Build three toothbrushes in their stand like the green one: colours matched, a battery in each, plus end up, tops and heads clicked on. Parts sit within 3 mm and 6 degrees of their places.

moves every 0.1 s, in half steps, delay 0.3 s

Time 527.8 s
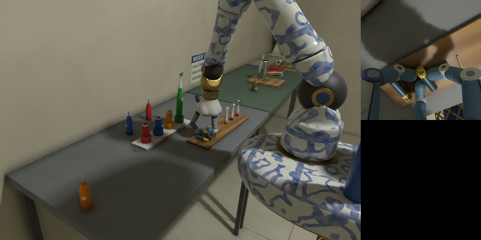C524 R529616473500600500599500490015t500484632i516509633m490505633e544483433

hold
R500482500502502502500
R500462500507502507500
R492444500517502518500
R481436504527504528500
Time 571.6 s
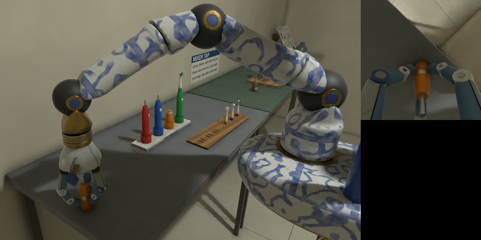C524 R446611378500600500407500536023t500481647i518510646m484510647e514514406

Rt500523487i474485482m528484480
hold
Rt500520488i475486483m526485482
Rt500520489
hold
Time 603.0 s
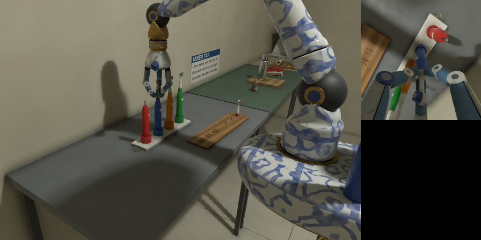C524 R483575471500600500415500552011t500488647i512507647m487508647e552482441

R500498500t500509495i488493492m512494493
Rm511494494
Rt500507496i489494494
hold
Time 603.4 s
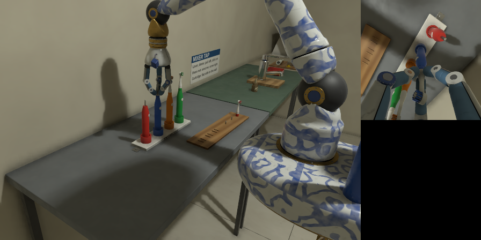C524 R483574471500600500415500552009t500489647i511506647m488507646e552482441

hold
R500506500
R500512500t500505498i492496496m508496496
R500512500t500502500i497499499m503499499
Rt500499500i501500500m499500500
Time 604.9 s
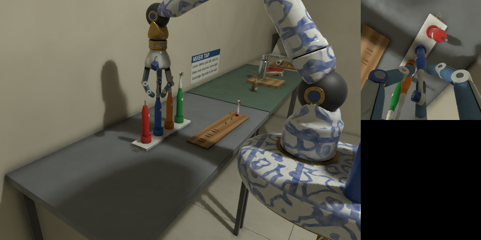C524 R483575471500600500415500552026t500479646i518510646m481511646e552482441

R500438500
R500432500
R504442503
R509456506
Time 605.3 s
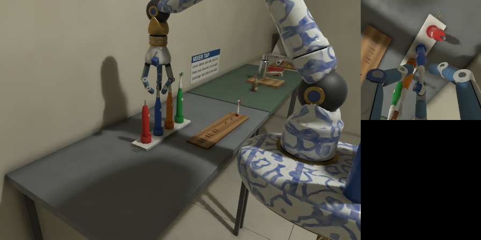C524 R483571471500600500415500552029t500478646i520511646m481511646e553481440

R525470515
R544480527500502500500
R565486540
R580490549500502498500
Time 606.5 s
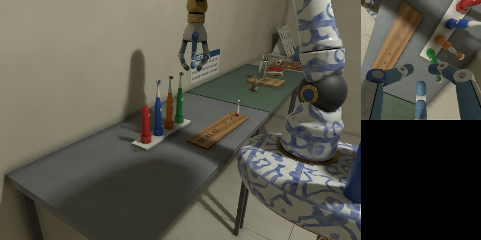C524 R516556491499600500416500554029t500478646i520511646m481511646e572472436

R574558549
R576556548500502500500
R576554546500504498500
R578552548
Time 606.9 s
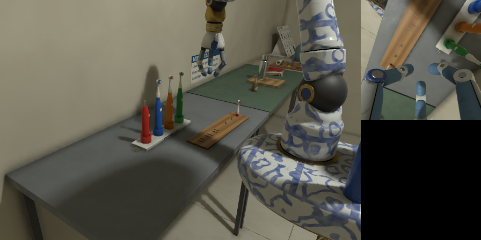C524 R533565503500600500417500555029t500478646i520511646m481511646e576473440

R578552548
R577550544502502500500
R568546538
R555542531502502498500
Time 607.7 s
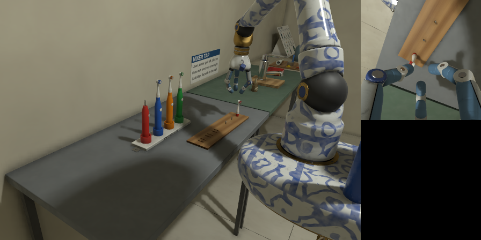C524 R564587521500600500418500558029t500478646i520511646m481511646e583480456

R500500500
hold
R500502500
R503512496
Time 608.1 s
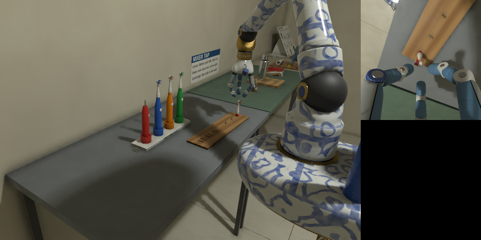C524 R567591523500600500419500559029t500478646i520511646m481511646e583482458

R505524493
R503536495
R500544498
R500550500
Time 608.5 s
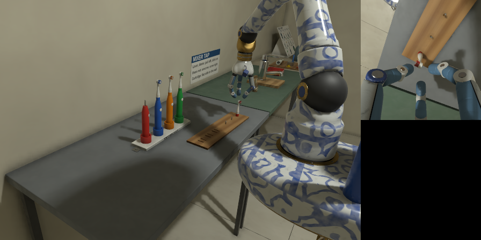C524 R567592523500600500419500559029t500478646i520511646m481511646e583482459

R500552498
R500546498
R500540500t500502500i498499500m502499500
R500530500t500504500i496498500m503498500
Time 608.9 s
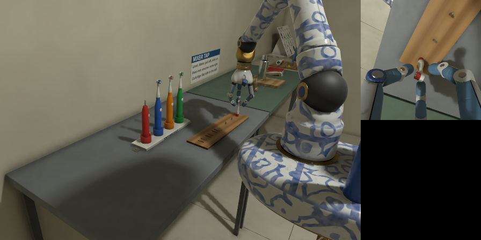C524 R568602522500600500419500559029t500478646i520511646m481511646e583485463

R500520500m503498500
Rt500504500i496498500m504498500
R500502500t500504500i496498500m504498500
Rt500504500i496498500m504498500
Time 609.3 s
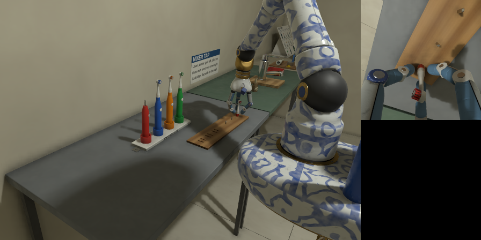C524 R568610522500600500419500559025t500480646i518510646m482510646e582489467

Rt500504500i496498500m504498500
Rt500504500i496497500m504498500
Rt500504500i496497500m504498500
Rt500502500i496497500m504497500
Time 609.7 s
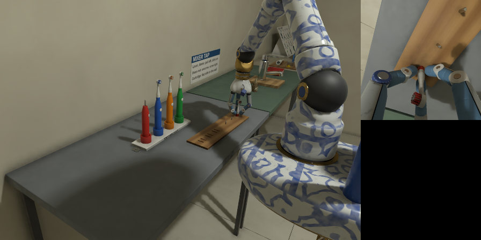C524 R568611522500600500419500559015t500485646i513508646m486508646e582489468

Ri498498499m502499499
R500496500t500504498i494496496m506496497
R500484500t500508496i490494493m510494494
R498468500t500509495i489494493m510494493
R491466494m510495494
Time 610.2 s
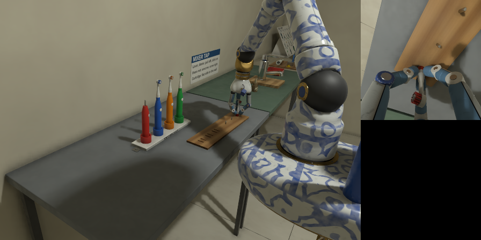C524 R568611522500600500419500559010t500487647i511506647m489506647e582489468

R482470486500498500500t500506496i491495495m508496495
R465470473t500505498i493496496m506498497
R449466461
R435462450t500505498
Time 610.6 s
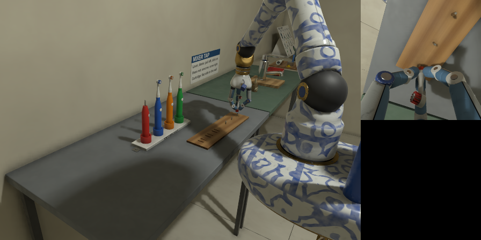C524 R567605521500600500419500559008t500488646i510506646m490505646e582487465

R426456444
R420454439498498500500
R421456437
R420454439t500506497i492494496m508496496
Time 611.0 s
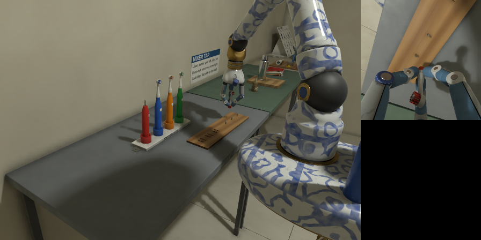C524 R555597512500600500419500558008t500488646i511506646m490506646e578481457

R421454437t500507497i490494495m510496495
R423452438t500508496i490493494
R425450436t500506497i491495495m508496496
R427450436500498500500t500507496i490494494m509495495
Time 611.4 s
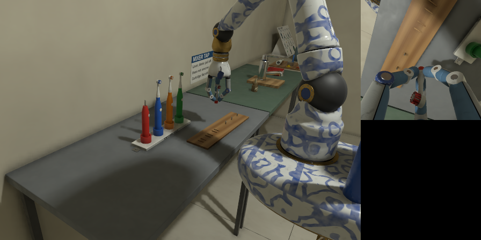C524 R538587499501600500418500558008t500488646i511506646m490506646e573476446

R427450436
R427448436t500506497i491494495m508496496
R429448437t500507497i490494495m509496495
R427446434498498502500i490494494m510496495
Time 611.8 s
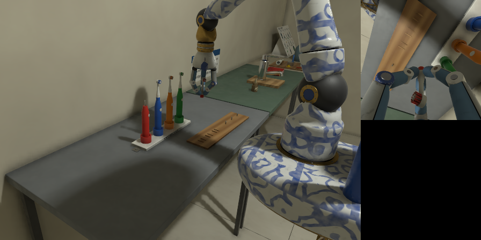C524 R521577486501600501418500557008t500488646i511506646m490506646e571473437

R425450436
R423454438
R420464439
R411480443500498502500e459518512
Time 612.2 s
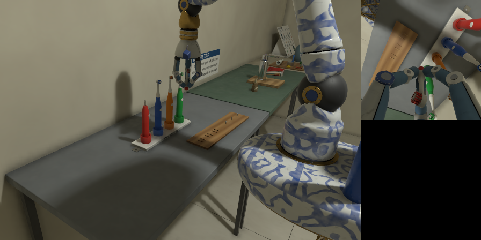C524 R506565472501600500417500556008t500488646i511506646m490506646e568471431

R407500453
R416522469i491494495m508496496
R435538481500498500500i490494494m509496495
R457540491
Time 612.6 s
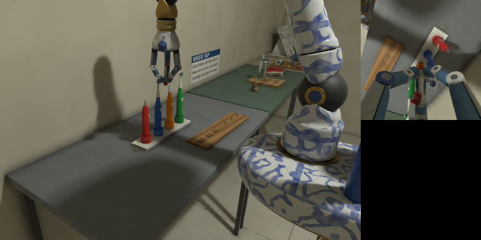C524 R487559460500600500417500556008t500488646i511506646m490506646e562474431

R478532498
R492518500t500506497i492495495m508497496
Rt500505497i493495496m506498497
hold
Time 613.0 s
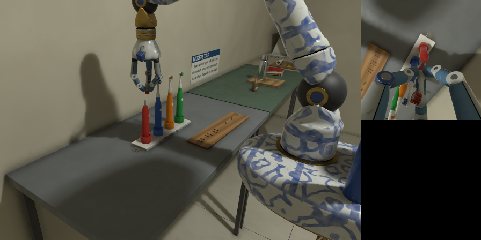C524 R475566456501600500416501555008t500488646i511506646m490506646e550480435

Rt500505498
R500500500500498502500i493496496m506497497
R497508504496494499500
R496518509493490496500
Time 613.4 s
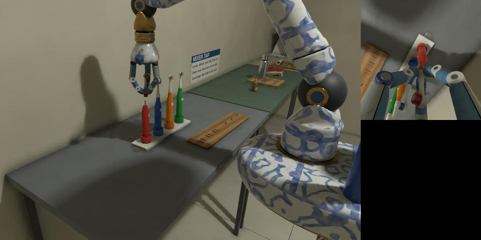C524 R474568456501600500416500555008t500488646i511506646m490506646e549481435

R494522509494492499500
R497520504498496500500
R502520498
R502522500
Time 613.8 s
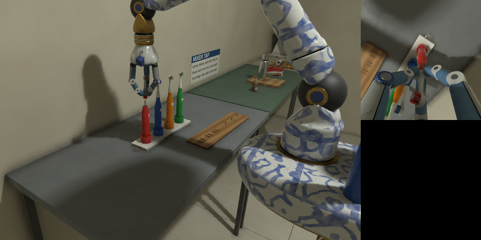C524 R474570457502600497414503551008t500488646i511506646m490506646e547483437

R500524500
R500524500t500504498i494497498m505498498
Rt500501499i498499499m502499499
R500510500t500499500i501500500m499500500
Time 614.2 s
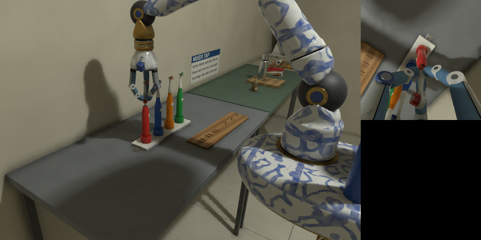C524 R474575457502600497413503550008t500488646i511506646m490506646e546484438

R498520500504500501500t500498500i501501500m499501500
R498530498508500502500t500498500i502501500m498501500
R500534498t500498500m498502500
R500534500t500494500i505503500m495503500
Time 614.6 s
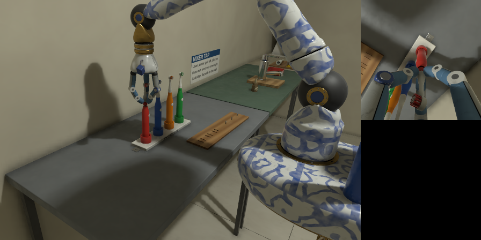C524 R473577457501600497413503550010t500487646i512507646m489506646e545485439

R500534500t500493500i506504500m493504500
R500530500t500493500i506504500m493504500
R502528500t500496501m495503501
R502532500t500499501i500500501m499501501
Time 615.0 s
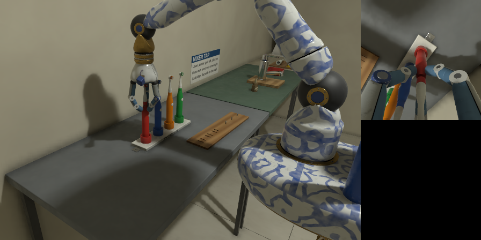C524 R473584457501600500413501550019t500482646i516509646m485509646e544486438

R500526500m501499501
R500520500t500501500
R500498502
R500476502
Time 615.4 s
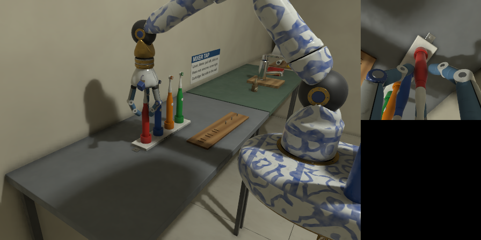C524 R473587457500600500413500550030t500477647i520512647m480512647e542487439

R500460500
R502452498
R500460500
R498472500t500503500i497498500m503498500
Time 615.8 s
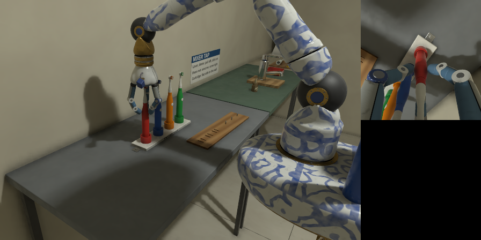C524 R473584457501600500413501550027t500478647i518511647m481511647e543486439

R500484500t500506500i495497500m505497500
R500492500i495497500
R500496500t500506500i495497500m505497500
R500496500t500506500i495497500m505497500
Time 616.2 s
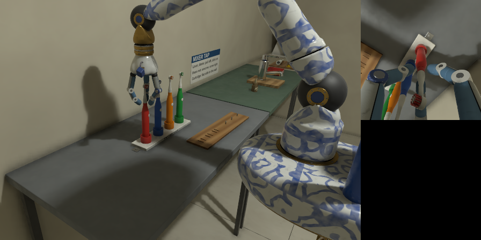C524 R473577457501600500413500550025t500479647i517510647m483510647e546484437

Rt500506500i495497500m505497500
R500496500t500506499i494497499m505497499
R500490500t500503498i495497497m505498497
R500486500t500506496i491495494m509495494
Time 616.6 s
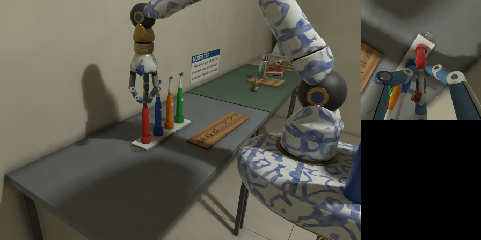C524 R473576457501600500413500550011t500487647i512507648m488507647e546484437

R500488500t500508495i487492492m513493492
Ri488493492m512494493
Ri488493493
hold
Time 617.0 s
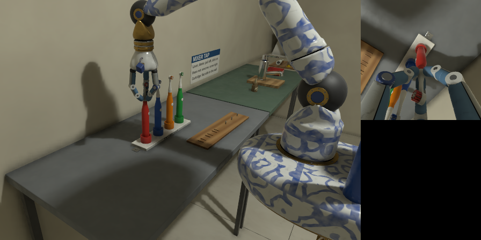C524 R473574457501600500413500550009t500488647i511506647m489506647e546483436

R502500500500502500500
R500502500500512500500
R500502500500524500500
R500504500500532500500
R500504500500536500500
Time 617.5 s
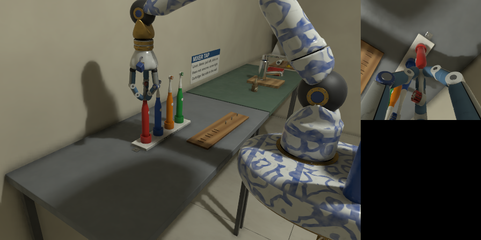C524 R473573457501600500414501550008t500488646i510506647m489506647e546483436

R500504500500538500500
R500504500500538500500
R500504500500534500500
R500504500500530500500
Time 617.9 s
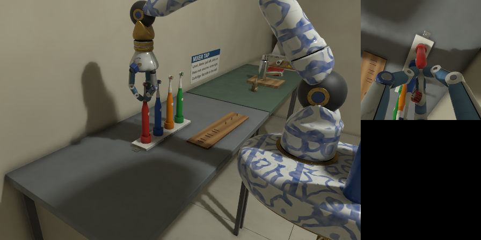C524 R473574457501600500426501568008t500488646i510506647m489506647e546483435

R500504500500518500500
R500506498
R502506500
R502504500500498500500
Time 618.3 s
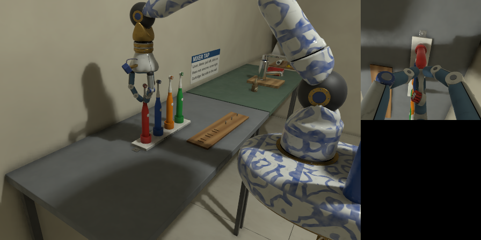C524 R473575457501600500446501584008t500488646i510506647m489506647e545483434

R500504500500490500500
R500504500500480500500
R500502500500472500500
R500502500500468500500
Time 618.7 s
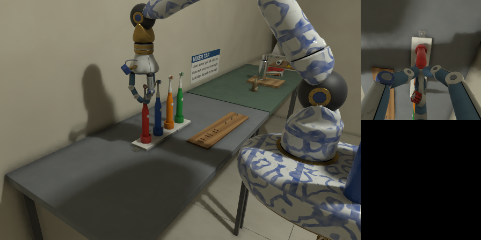C524 R473576457501600500448501585008t500488646i510506647m490506646e545483434

R500502500500466500500
R500502500500464500500e505502515
R500502502500462500500
R500502502500464500500
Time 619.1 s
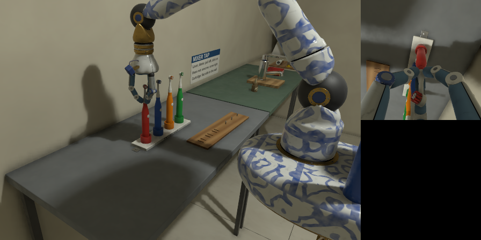C524 R473576457501600500434500575008t500488646i510507647m489505646e545483435

R500502500500470500500i490492493m512497494
R500502500500476500500
R500502502500486500500
R500502500500494500500
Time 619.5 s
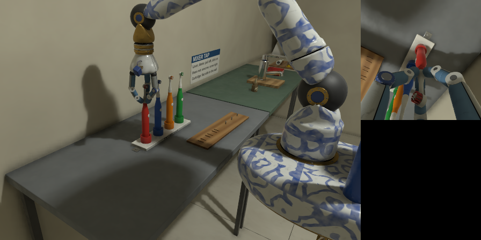C524 R473576457501600500417500555008t500489646i510507646m489505646e546484437

hold
hold
R500500500500490500500
R500500500500484500500t500506498i492494496m509497496
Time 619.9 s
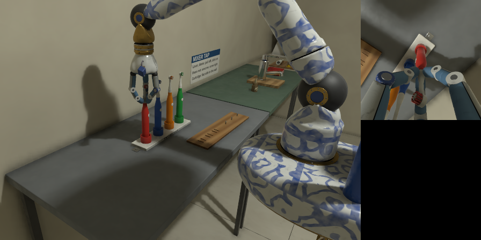C524 R473576457500600500411500546008t500489646i510506646m489505646e546484438

R500500500500488500500t500502499i497498499m503499499
Rt500499500i500501500m499500500
Rt500499500i501501500m499501500
R500502502t500498500i502501500m499501500
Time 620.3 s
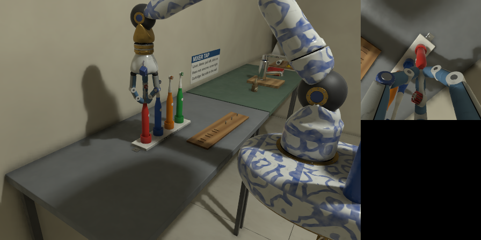C524 R473576457500600500408500540008t500489646i510506646m489505646e546484438

Rt500498500i502501500m498501500
Rt500494500i505502500m495503500
Rt500491500i507503500m493505500
hold
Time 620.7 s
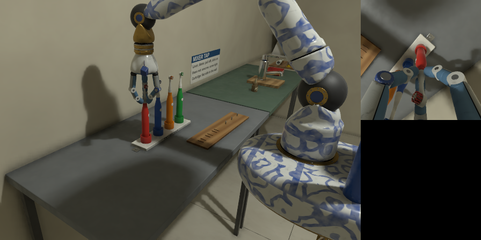C524 R473576457500600500408500538012t500487646i512508647m487506647e546484438

hold
Ri502501500
hold
hold
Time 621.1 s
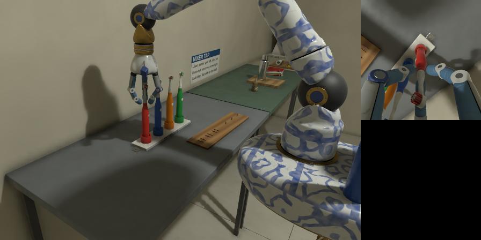C524 R473576457500600500408500538026t500479646i517510647m482510647e546484438

Ri501500500
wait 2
R502476500
R502452500
R500436500
R500434498t500497500i502502500m498502500
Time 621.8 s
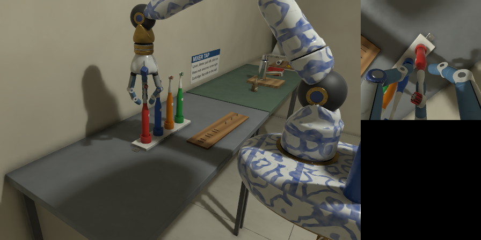C524 R473576457501600500408500538030t500477646i520511647m480511647e546484438

R502444498t500492500i507504500m493504500
R509458498t500486500i512507500m488507500
R524470491t500483500i515509500m485509500
R542474482t500482500i516509500m484509500
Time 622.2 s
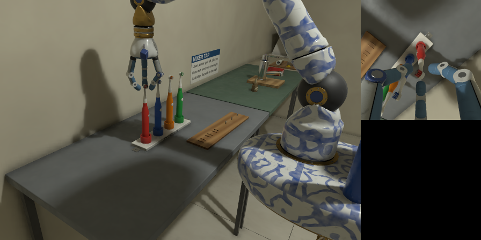C524 R473563457500600500408500538032t500476646i521512647m479512647e549481436

R562474474t500482500i516509500m483509500
R573472470t500482500i517510500m483510500
R575472470
R571476473
